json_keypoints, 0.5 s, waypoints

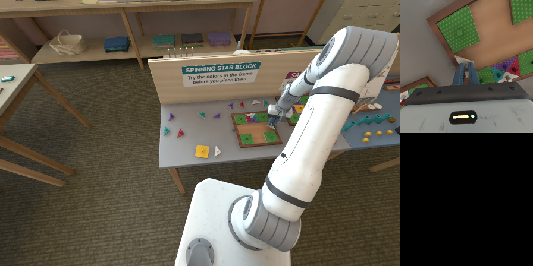R 582 -96 43, 0 0 -100, -2 100 0, 9. Base. Camera -9 168 736, 52 14 -84, 25 -97 0
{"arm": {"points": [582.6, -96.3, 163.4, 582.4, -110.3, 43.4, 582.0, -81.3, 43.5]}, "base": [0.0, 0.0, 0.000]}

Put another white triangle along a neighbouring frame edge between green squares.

{"arm": {"points": [583.4, -99.1, 148.2, 583.1, -108.7, 28.1, 582.8, -88.7, 28.2]}, "base": [0.0, 0.0, 0.001]}
